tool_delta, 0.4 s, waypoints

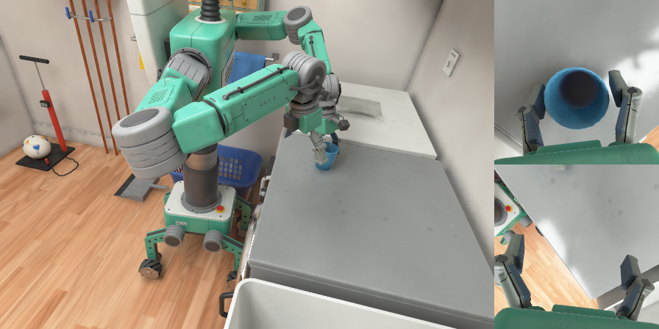R 179 436 660, 22 97 14, 55 0 -84, 116. L 301 560 814, 21 94 -27, -78 0 -63, 82. Base. Camera 1455, 5 60 80, 100 -7 0

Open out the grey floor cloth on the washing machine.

R500500500 L501493445500500499508 B500500500
